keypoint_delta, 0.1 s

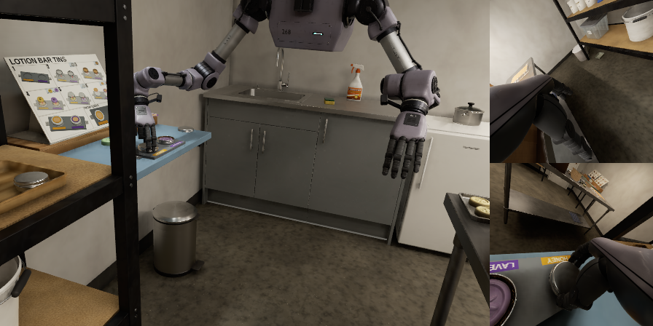R -320 392 1248, 0 100 0, 44 0 -90, 64, tips 15 8 125, 24 88 125, 5 87 125, -12 43 56, -28 40 51. L 398 286 871, 0 100 0, 48 0 88, 96, tips 15 12 123, 26 -105 124, 5 -106 125, -16 -106 122, -40 -102 103. Base. Camera 424, 2 33 94, 100 -7 0

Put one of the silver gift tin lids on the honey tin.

R499501501509500487492500511t500518499i499489500m500489499r500499500l500499500 L500500500 B500500500
